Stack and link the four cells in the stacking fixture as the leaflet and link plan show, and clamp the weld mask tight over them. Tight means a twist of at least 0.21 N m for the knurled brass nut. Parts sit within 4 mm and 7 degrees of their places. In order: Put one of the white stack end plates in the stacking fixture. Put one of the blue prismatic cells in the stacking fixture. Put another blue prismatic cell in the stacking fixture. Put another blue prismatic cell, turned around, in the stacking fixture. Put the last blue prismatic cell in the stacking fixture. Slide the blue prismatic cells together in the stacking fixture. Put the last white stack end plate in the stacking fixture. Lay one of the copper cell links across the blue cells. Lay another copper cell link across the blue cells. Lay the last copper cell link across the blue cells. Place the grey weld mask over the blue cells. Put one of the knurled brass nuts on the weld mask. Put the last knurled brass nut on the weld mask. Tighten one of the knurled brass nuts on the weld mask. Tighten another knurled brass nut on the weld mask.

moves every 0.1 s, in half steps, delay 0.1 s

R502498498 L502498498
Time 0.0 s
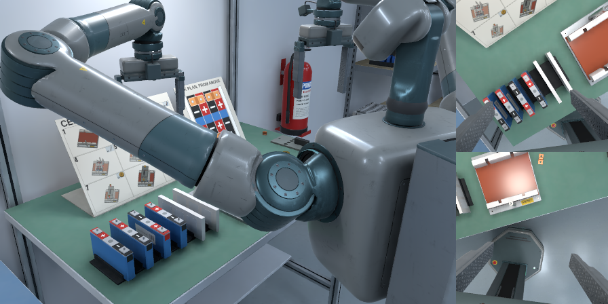C524 R558578514500600500591500541128e640525533 L452595492500600500591500541128e422540413

B501498503
B505491509
B511482518
B516473528
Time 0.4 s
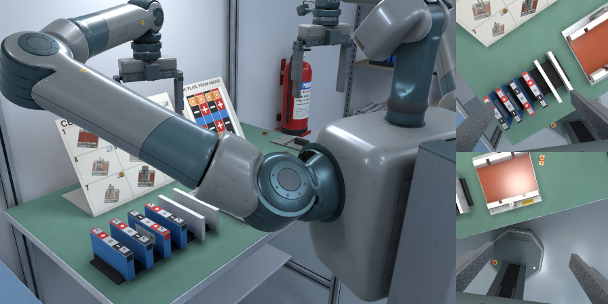C524 R557577517500600500589500545128e639525538 L452595491501600500589500545128e425540412

B521465536
B526457544
B530451550
B533447556
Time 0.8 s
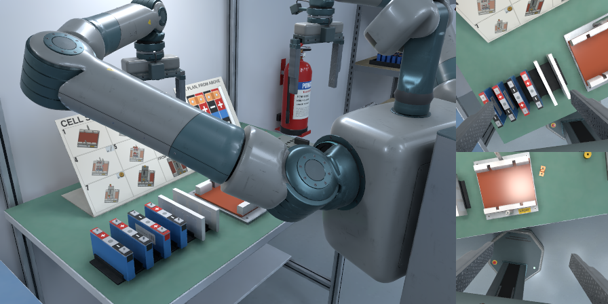C524 R555578530500600500584500554128e633525561 L453595492500600500584500554128e436540410

B536444559
B537442562
B538441562
B537442562
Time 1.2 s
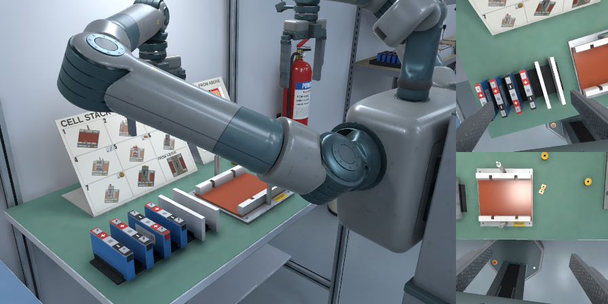C524 R547578550500600500571500570128e619525593 L455595493500600500571500570128e452540409

B536444559
B533447556
B530452550
B526458544
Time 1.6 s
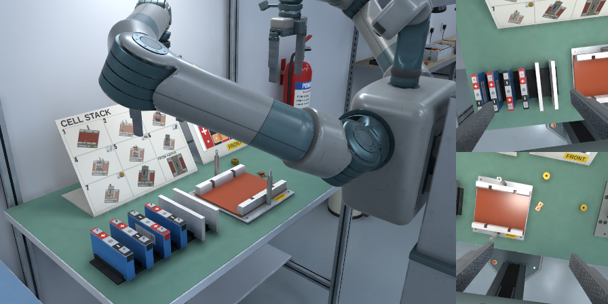C524 R539578564500600500561500579128e602525619 L456595494500600500561500580128e467540410

R502498496 B521465536
B516473529
B510482519
B505491509
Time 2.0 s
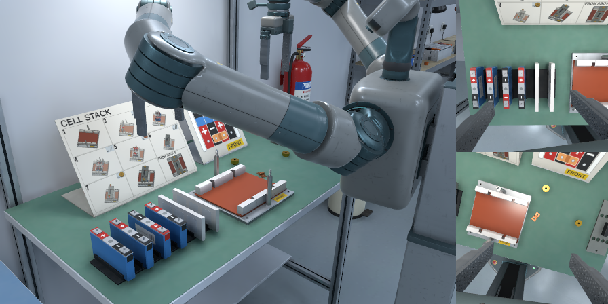C524 R534578572500600500553500585128e591525632 L457595495500600500553500585128e475540412

hold
hold
hold
hold
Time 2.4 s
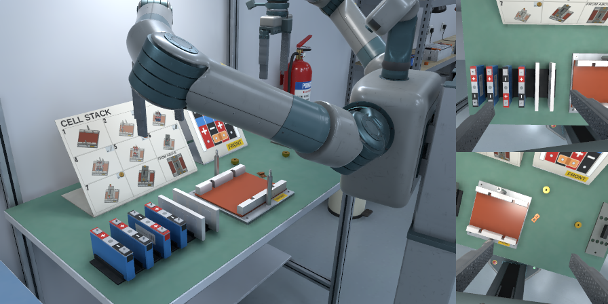C524 R533578571500600500553500585128e590525632 L457595494500600500553500585128e476540412

hold
hold
hold
hold
